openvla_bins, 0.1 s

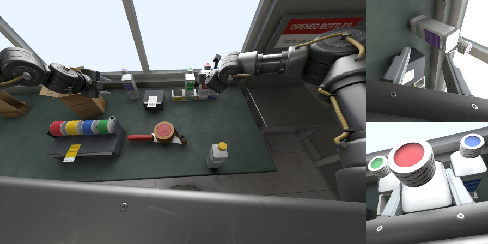R 120 -251 679, -6 -44 89, 100 -7 4, 53. L -371 -174 616, 15 -16 98, 16 -97 -18, 51. Base. Camera 1424, 0 -56 -83

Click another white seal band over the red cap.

128 128 128 128 128 128 101 128 128 128 128 128 128 117 128 128 128
